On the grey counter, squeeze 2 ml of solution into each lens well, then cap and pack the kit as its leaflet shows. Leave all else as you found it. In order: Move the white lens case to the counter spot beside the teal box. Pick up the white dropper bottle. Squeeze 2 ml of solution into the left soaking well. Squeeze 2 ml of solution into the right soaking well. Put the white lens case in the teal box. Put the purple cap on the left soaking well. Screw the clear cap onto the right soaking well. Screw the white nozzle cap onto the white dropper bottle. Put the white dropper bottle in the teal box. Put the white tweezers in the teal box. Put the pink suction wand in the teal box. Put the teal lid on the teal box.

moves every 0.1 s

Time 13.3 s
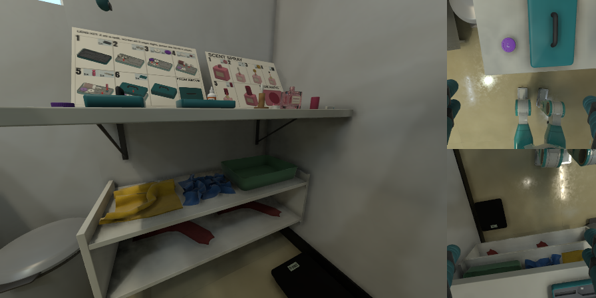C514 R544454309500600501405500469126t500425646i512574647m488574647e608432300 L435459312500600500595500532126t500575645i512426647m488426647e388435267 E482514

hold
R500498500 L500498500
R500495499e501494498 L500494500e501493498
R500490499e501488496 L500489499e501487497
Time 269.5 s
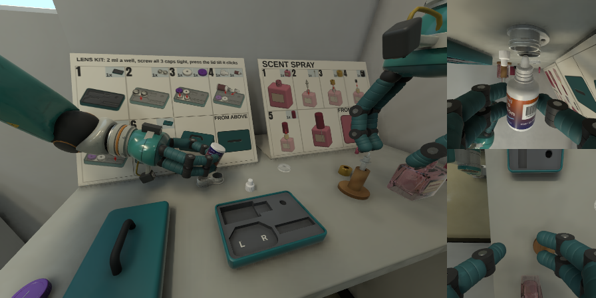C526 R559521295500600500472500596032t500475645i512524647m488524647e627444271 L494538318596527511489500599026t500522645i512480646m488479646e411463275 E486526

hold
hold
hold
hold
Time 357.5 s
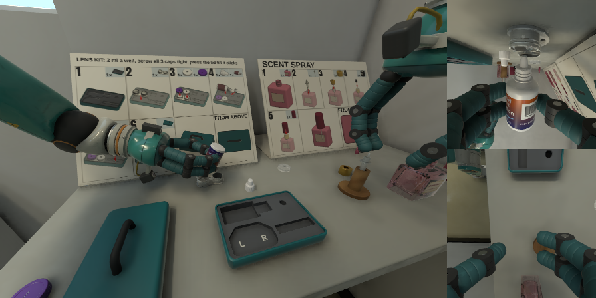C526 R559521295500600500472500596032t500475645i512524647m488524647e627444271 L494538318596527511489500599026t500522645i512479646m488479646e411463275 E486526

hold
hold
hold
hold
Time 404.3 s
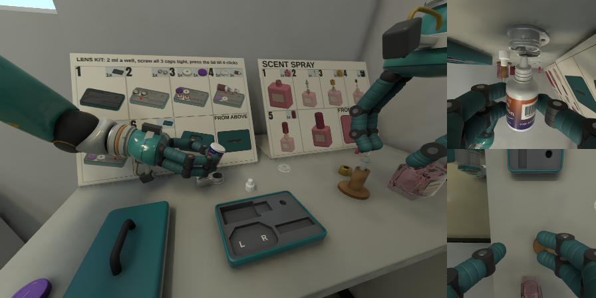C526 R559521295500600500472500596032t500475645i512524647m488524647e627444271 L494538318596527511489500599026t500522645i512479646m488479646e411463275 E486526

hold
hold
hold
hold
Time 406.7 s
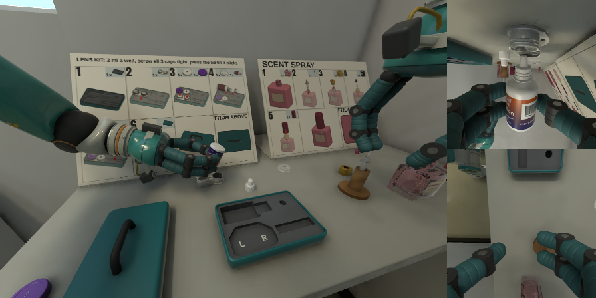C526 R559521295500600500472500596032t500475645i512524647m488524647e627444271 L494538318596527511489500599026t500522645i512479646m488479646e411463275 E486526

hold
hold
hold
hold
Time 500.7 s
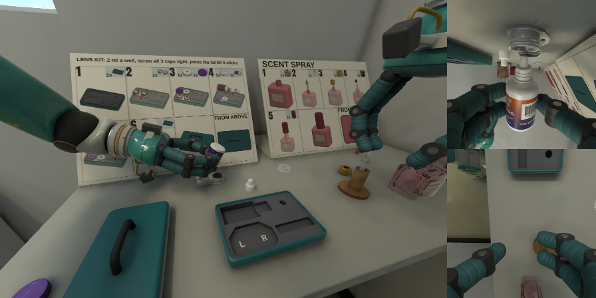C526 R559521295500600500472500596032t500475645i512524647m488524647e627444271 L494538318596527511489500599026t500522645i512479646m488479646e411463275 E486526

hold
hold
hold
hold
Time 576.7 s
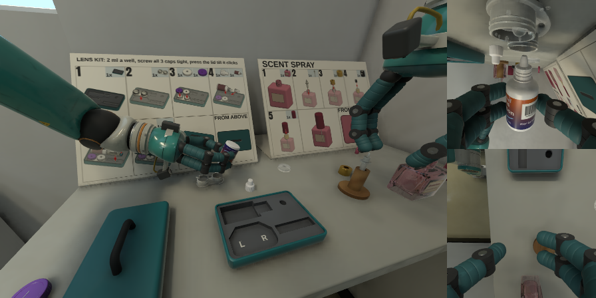C526 R559521295500600500472500596032t500475645i512524647m488524647e627444271 L502538321596527511489500599026t500522645i512479646m488479646e416465277 E486526

hold
hold
hold
hold
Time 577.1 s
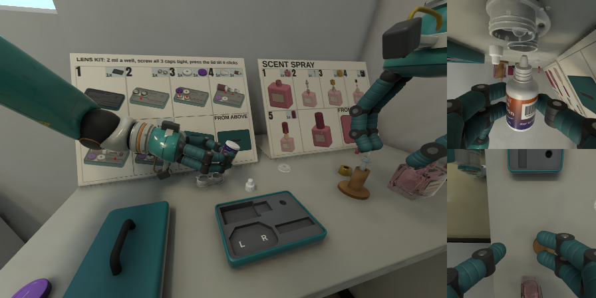C526 R559521295500600500472500596032t500475645i512524647m488524647e627444271 L502538321596527511489500599026t500522645i512479646m488479646e416465277 E486526

hold
hold
hold
hold
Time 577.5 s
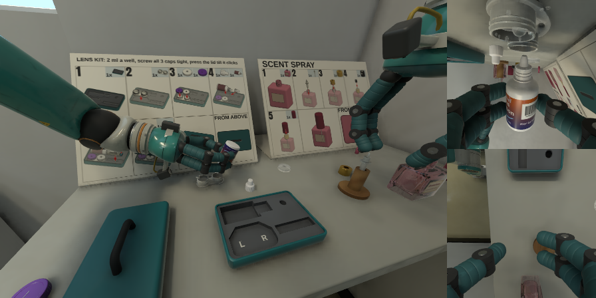C526 R559521295500600500472500596032t500475645i512524647m488524647e627444271 L502538321596527511489500599026t500522645i512479646m488479646e416465277 E486526

hold
hold
hold
hold
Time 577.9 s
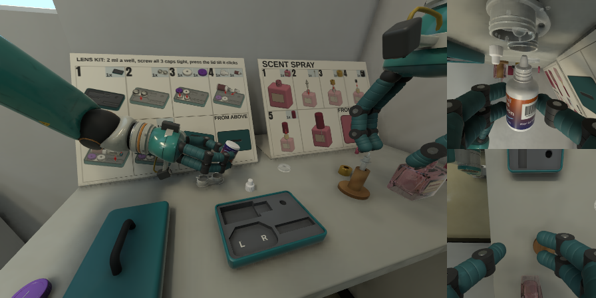C526 R559521295500600500472500596032t500475645i512524647m488524647e627444271 L502538321596527511489500599026t500522645i512479646m488479646e416465277 E486526

hold
hold
hold
hold
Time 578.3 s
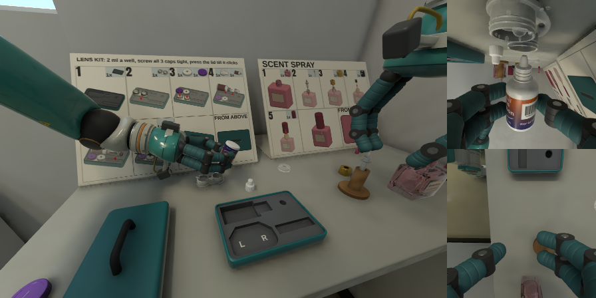C526 R559521295500600500472500596032t500475645i512524647m488524647e627444271 L502538321596527511489500599026t500522645i512479646m488479646e416465277 E486526

hold
hold
hold
hold
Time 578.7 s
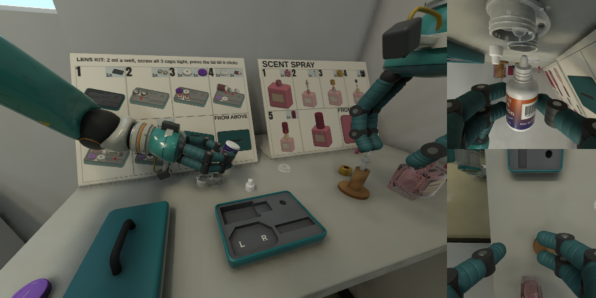C526 R559521295500600500472500596032t500475645i512524647m488524647e627444271 L502538321596527511489500599026t500522645i512479646m488479646e416465277 E486526

hold
hold
hold
hold
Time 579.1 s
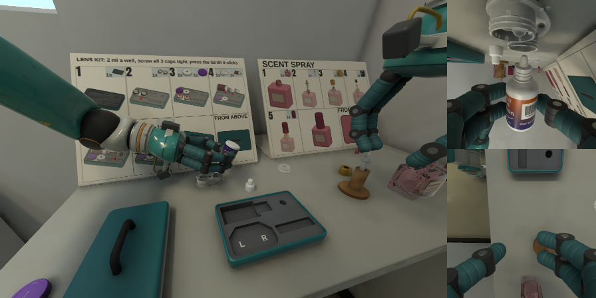C526 R559521295500600500472500596032t500475645i512524647m488524647e627444271 L502538321596527511489500599026t500522645i512479646m488479646e416465277 E486526

hold
hold
hold
hold
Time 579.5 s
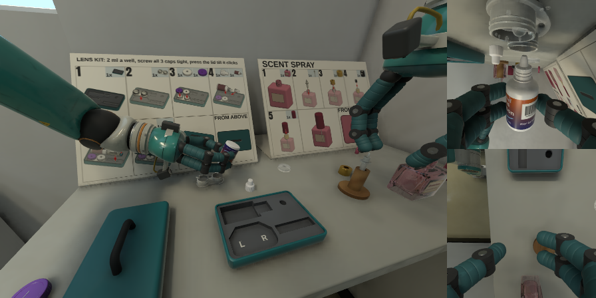C526 R559521295500600500472500596032t500475645i512524647m488524647e627444271 L502538321596527511489500599026t500522645i512479646m488479646e416465277 E486526

hold
Lm500510497
hold
hold
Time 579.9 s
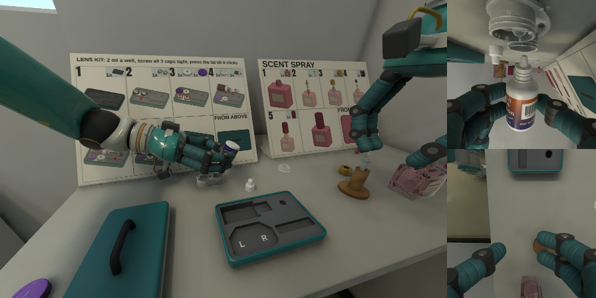C526 R559521295500600500472500596032t500475645i512524647m488524647e627444271 L502538321596527511489500599026t500522645i512479646m488479646e416465277 E486526

hold
hold
hold
hold
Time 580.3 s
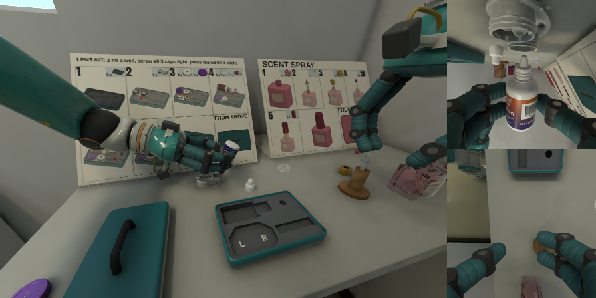C526 R559521295500600500472500596032t500475645i512524647m488524647e627444271 L502538321596527511489500599026t500522645i512479646m488479646e416465277 E486526

hold
hold
hold
hold
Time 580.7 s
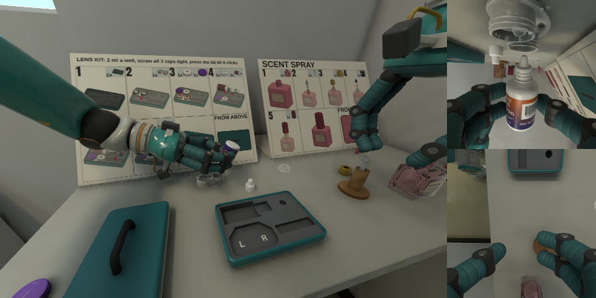C526 R559521295500600500472500596032t500475645i512524647m488524647e627444271 L502538321596527511489500599026t500522645i512479646m488479646e416465277 E486526

hold
hold
hold
hold
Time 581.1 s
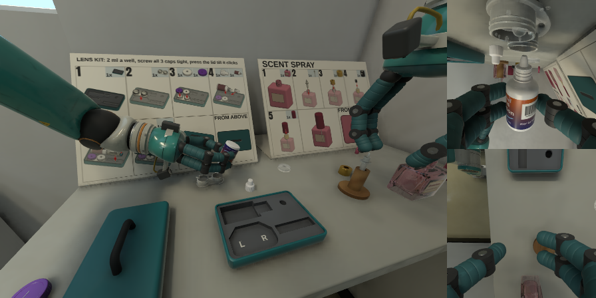C526 R559521295500600500472500596032t500475645i512524647m488524647e627444271 L502538321596527511489500599026t500522645i512479646m488479646e416465277 E486526

hold
hold
hold
hold
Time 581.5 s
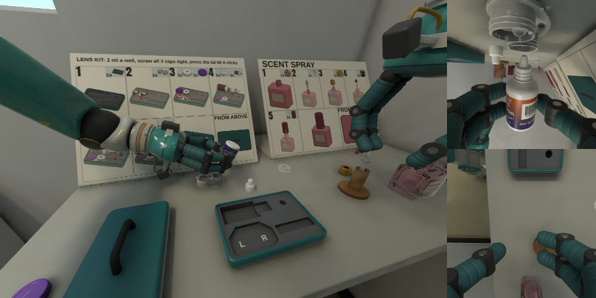C526 R559521295500600500472500596032t500475645i512524647m488524647e627444271 L502538321596527511489500599026t500522645i512479646m488479646e416465277 E486526

hold
hold
hold
hold
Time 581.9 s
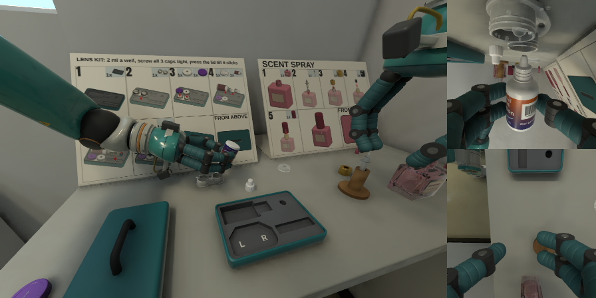C526 R559521295500600500472500596032t500475645i512524647m488524647e627444271 L502538321596527511489500599026t500522645i512479646m488479646e416465277 E486526

hold
hold
hold
hold
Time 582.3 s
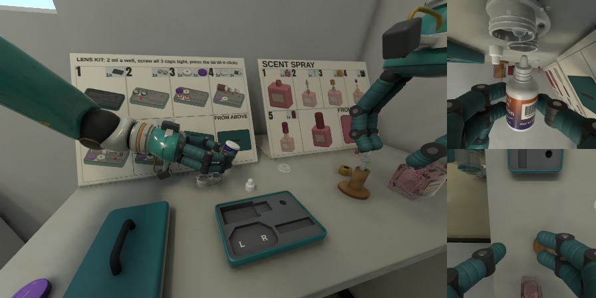C526 R559521295500600500472500596032t500475645i512524647m488524647e627444271 L502538321596527511489500599026t500522645i512479646m488479646e416465277 E486526

hold
hold
hold
hold
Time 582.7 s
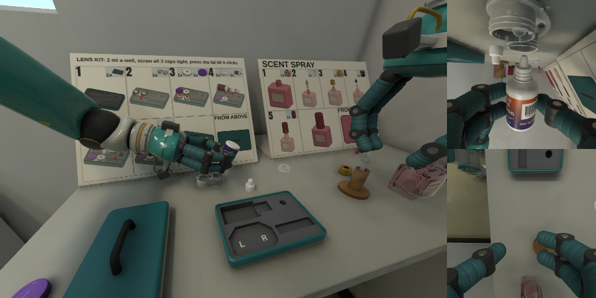C526 R559521295500600500472500596032t500475645i512524647m488524647e627444271 L502538321596527511489500599026t500522645i512479646m488479646e416465277 E486526

hold
hold
hold
hold
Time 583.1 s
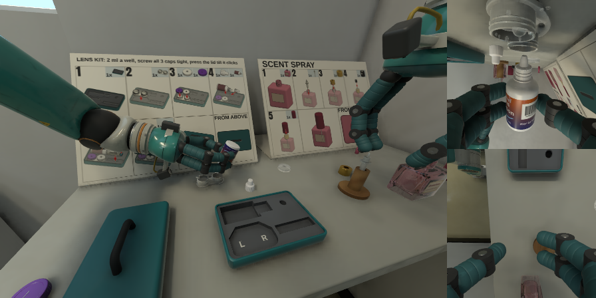C526 R559521295500600500472500596032t500475645i512524647m488524647e627444271 L502538321596527511489500599026t500522645i512479646m488479646e416465277 E486526

hold
hold
hold
hold
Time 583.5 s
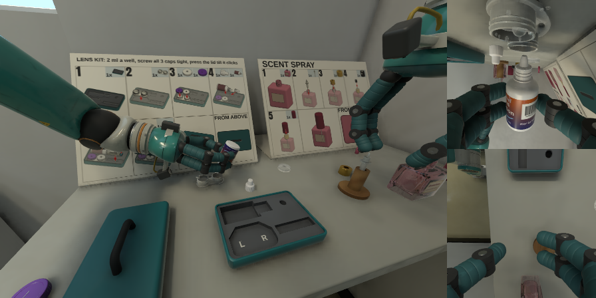C526 R559521295500600500472500596032t500475645i512524647m488524647e627444271 L502538321596527511489500599026t500522645i512479646m488479646e416465277 E486526

hold
hold
hold
hold
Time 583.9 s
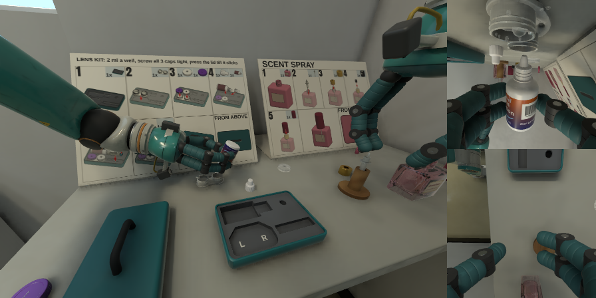C526 R559521295500600500472500596032t500475645i512524647m488524647e627444271 L502538321596527511489500599026t500522645i512479646m488479646e416465277 E486526

hold
hold
hold
hold
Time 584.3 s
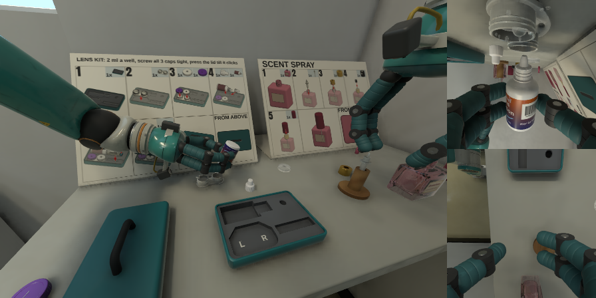C526 R559521295500600500472500596032t500475645i512524647m488524647e627444271 L502538321596527511489500599026t500522645i512479646m488479646e416465277 E486526

hold
hold
hold
hold
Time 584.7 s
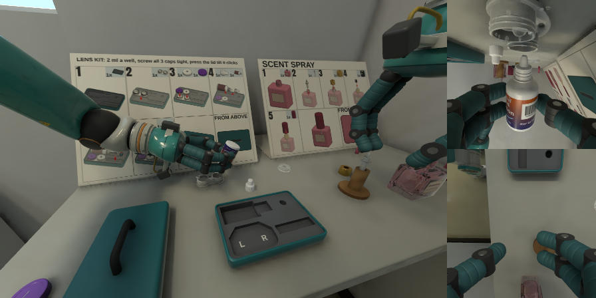C526 R559521295500600500472500596032t500475645i512524647m488524647e627444271 L502538321596527511489500599026t500522645i512479646m488479646e416465277 E486526

hold
hold
hold
hold
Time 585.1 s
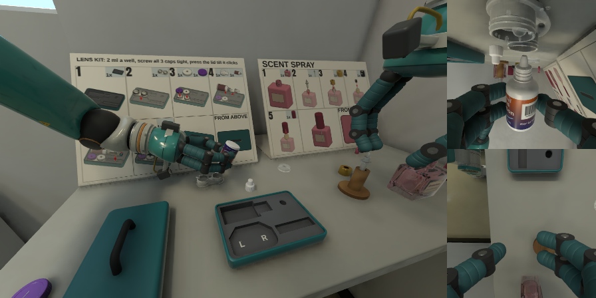C526 R559521295500600500472500596032t500475645i512524647m488524647e627444271 L502538321596527511489500599026t500522645i512479646m488479646e416465277 E486526

hold
hold
hold
hold
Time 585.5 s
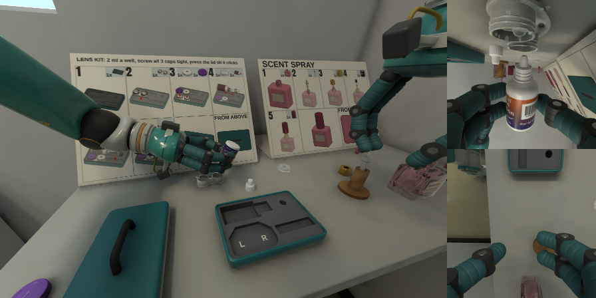C526 R559521295500600500472500596032t500475645i512524647m488524647e627444271 L502538321596527511489500599026t500522645i512479646m488479646e416465277 E486526

hold
hold
hold
hold
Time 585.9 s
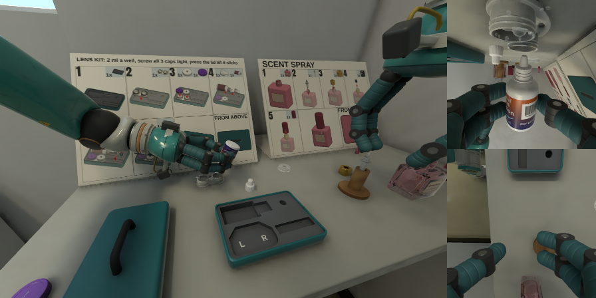C526 R559521295500600500472500596032t500475645i512524647m488524647e627444271 L502538321596527511489500599026t500522645i512479646m488479646e416465277 E486526

hold
hold
hold
hold
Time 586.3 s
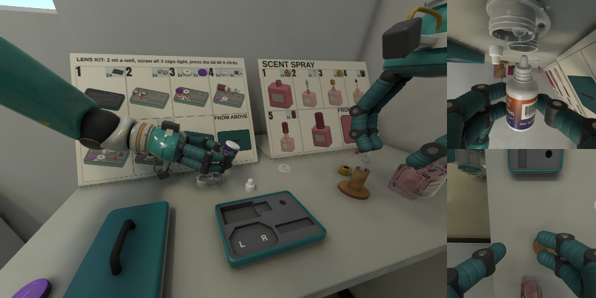C526 R559521295500600500472500596032t500475645i512524647m488524647e627444271 L502538321596527511489500599026t500522645i512479646m488479646e416465277 E486526

hold
hold
hold
hold
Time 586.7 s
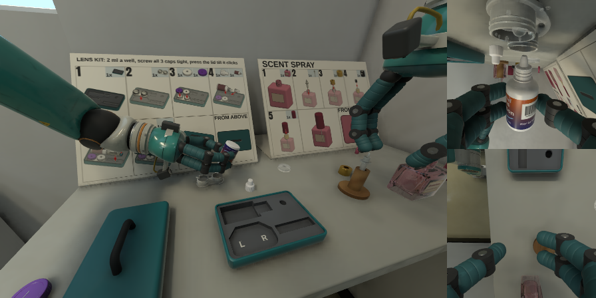C526 R559521295500600500472500596032t500475645i512524647m488524647e627444271 L502538321596527511489500599026t500522645i512479646m488479646e416465277 E486526

hold
hold
hold
hold
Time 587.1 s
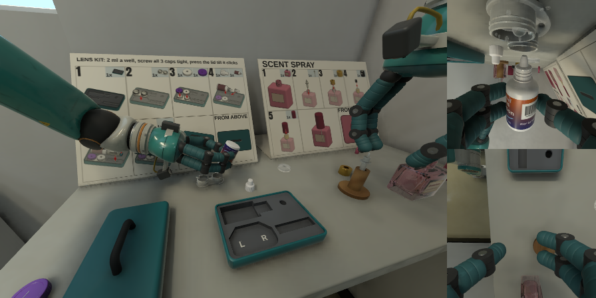C526 R559521295500600500472500596032t500475645i512524647m488524647e627444271 L502538321596527511489500599026t500522645i512479646m488479646e416465277 E486526

Lm500509498
hold
hold
hold
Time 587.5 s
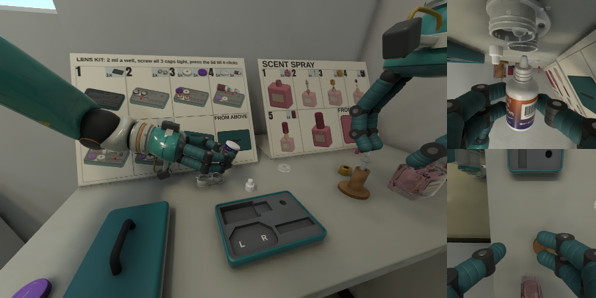C526 R559521295500600500472500596032t500475645i512524647m488524647e627444271 L502538321596527511489500599026t500522645i512479646m488479647e416465277 E486526

hold
hold
hold
hold
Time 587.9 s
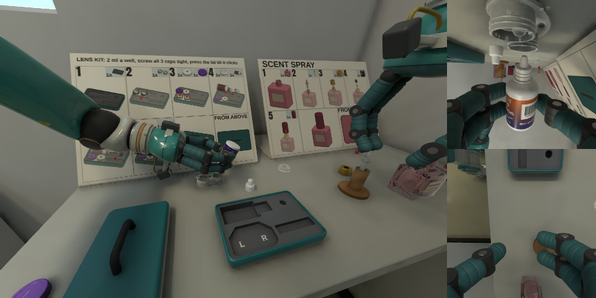C526 R559521295500600500472500596032t500475645i512524647m488524647e627444271 L502538321596527511489500599026t500522645i512479646m488479647e416465277 E486526

hold
hold
hold
hold
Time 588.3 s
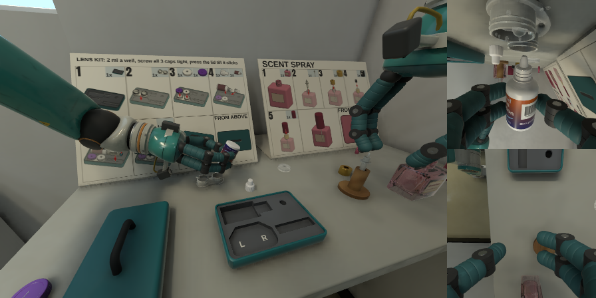C526 R559521295500600500472500596032t500475645i512524647m488524647e627444271 L502538321596527511489500599026t500522645i512479646m488479647e416465277 E486526

hold
hold
hold
hold
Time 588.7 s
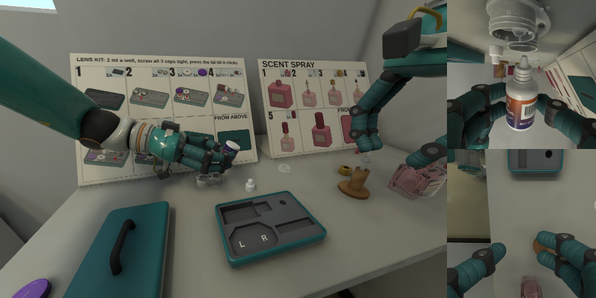C526 R559521295500600500472500596032t500475645i512524647m488524647e627444271 L502538321596527511489500599026t500522645i512479646m488479647e416465277 E486526

hold
hold
hold
hold
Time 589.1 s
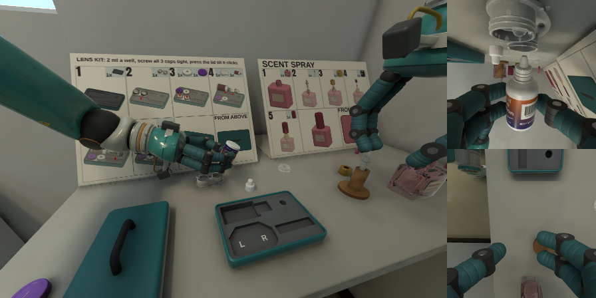C526 R559521295500600500472500596032t500475645i512524647m488524647e627444271 L502538321596527511489500599026t500522645i512479646m488479647e416465277 E486526

hold
hold
hold
hold
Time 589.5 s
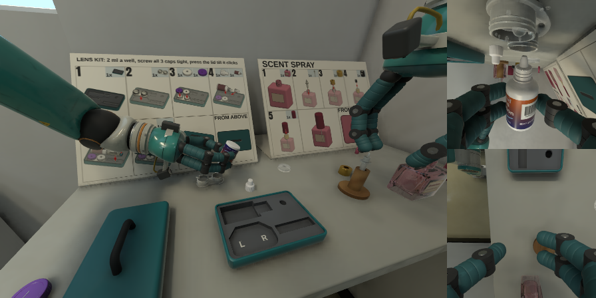C526 R559521295500600500472500596032t500475645i512524647m488524647e627444271 L502538321596527511489500599026t500522645i512479646m488479647e416465277 E486526

hold
hold
hold
hold
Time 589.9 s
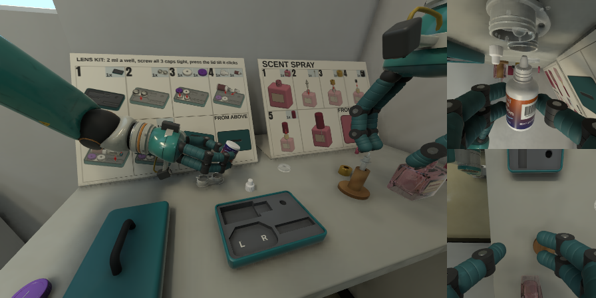C526 R559521295500600500472500596032t500475645i512524647m488524647e627444271 L502538321596527511489500599026t500522645i512479646m488479647e416465277 E486526

hold
hold
hold
hold
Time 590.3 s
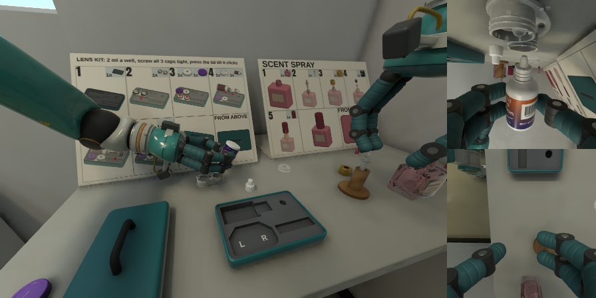C526 R559521295500600500472500596032t500475645i512524647m488524647e627444271 L502538321596527511489500599026t500522645i512479646m488479647e416465277 E486526

hold
hold
hold
hold
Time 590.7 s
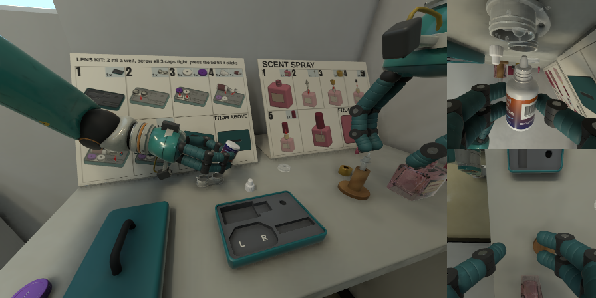C526 R559521295500600500472500596032t500475645i512524647m488524647e627444271 L502538321596527511489500599026t500522645i512479646m488479647e416465277 E486526

hold
hold
hold
hold
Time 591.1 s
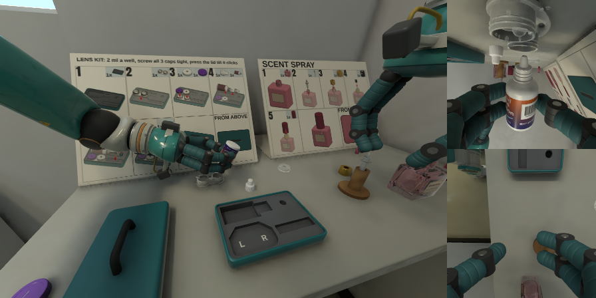C526 R559521295500600500472500596032t500475645i512524647m488524647e627444271 L502538321596527511489500599026t500522645i512479646m488479647e416465277 E486526

hold
hold
hold
hold
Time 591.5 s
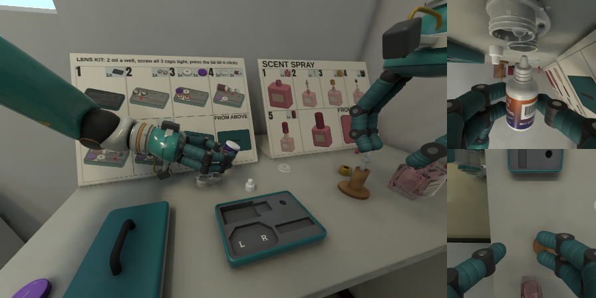C526 R559521295500600500472500596032t500475645i512524647m488524647e627444271 L502538321596527511489500599026t500522645i512479646m488479647e416465277 E486526

hold
hold
hold
hold
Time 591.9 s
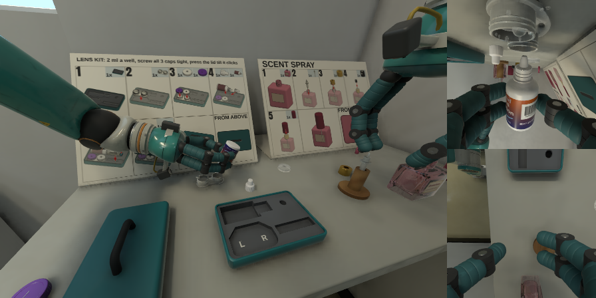C526 R559521295500600500472500596032t500475645i512524647m488524647e627444271 L502538321596527511489500599026t500522645i512479646m488479647e416465277 E486526

hold
hold
hold
hold
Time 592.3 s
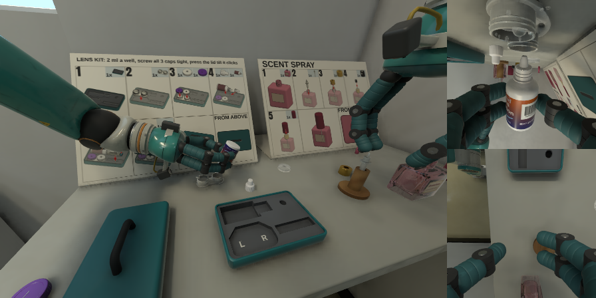C526 R559521295500600500472500596032t500475645i512524647m488524647e627444271 L502538321596527511489500599026t500522645i512479646m488479647e416465277 E486526

hold
hold
hold
hold
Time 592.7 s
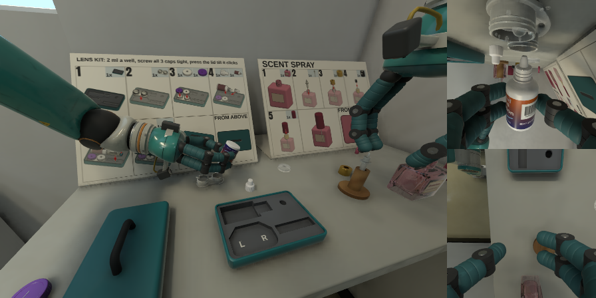C526 R559521295500600500472500596032t500475645i512524647m488524647e627444271 L502538321596527511489500599026t500522645i512479646m488479647e416465277 E486526

hold
hold
hold
Li500509497m500510496
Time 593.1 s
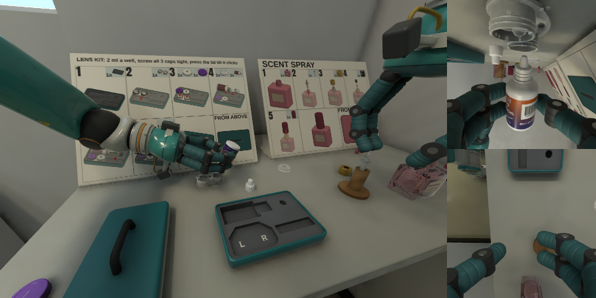C526 R559521295500600500472500596032t500475645i512524647m488524647e627444271 L502538321596527511489500599026t500522645i512479646m488479647e416465277 E486526

hold
hold
hold
hold
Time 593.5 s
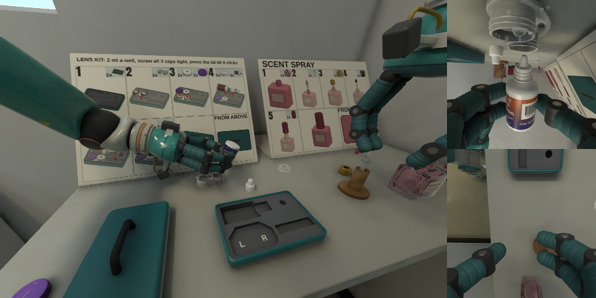C526 R559521295500600500472500596032t500475645i512524647m488524647e627444271 L502538321596527511489500599026t500522645i512479646m488479646e416465277 E486526

hold
hold
hold
hold
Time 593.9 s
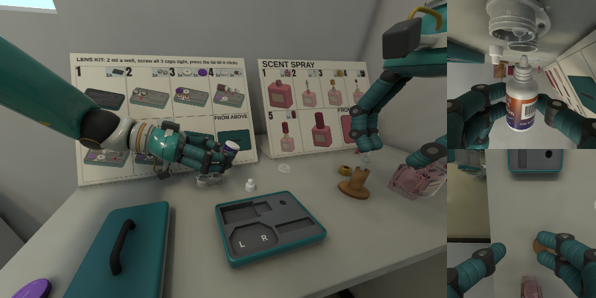C526 R559521295500600500472500596032t500475645i512524647m488524647e627444271 L502538321596527511489500599026t500522645i512479646m488479646e416465277 E486526

hold
hold
hold
hold
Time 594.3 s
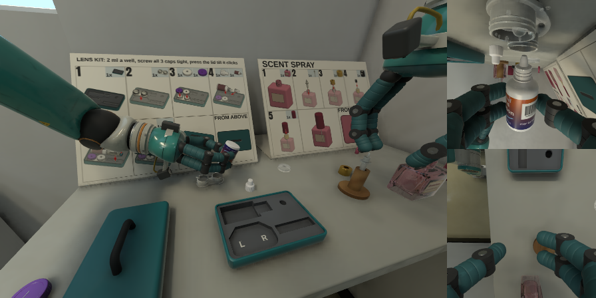C526 R559521295500600500472500596032t500475645i512524647m488524647e627444271 L502538321596527511489500599026t500522645i512479646m488479646e416465277 E486526

hold
hold
hold
hold
